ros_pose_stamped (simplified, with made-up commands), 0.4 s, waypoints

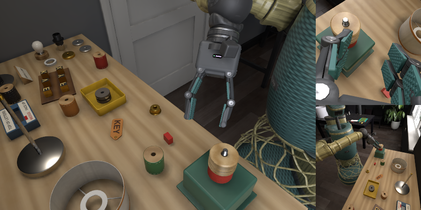R 453 321 195, 16 67 -73, 97 -24 0, 58. Camera 495 660 547, 12 -71 -69, -99 -12 -6
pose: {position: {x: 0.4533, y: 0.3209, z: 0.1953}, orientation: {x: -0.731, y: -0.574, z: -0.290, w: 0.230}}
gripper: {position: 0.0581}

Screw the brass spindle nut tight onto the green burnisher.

pose: {position: {x: 0.5227, y: 0.2424, z: 0.1820}, orientation: {x: -0.723, y: -0.651, z: -0.172, w: 0.156}}
gripper: {position: 0.0525}
